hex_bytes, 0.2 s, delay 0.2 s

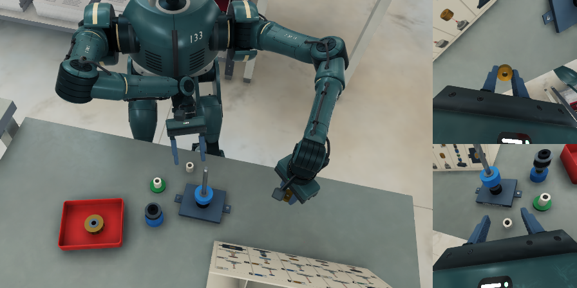R -12 974 564, 15 63 -76, -98 0 -19, 67. L 254 922 434, 0 100 1, -55 -1 84, 29. Base. Camera 1037, 6 84 53, 100 -7 0

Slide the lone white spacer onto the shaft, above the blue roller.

72E80289C800800800A5E800800800800800800D15800800800
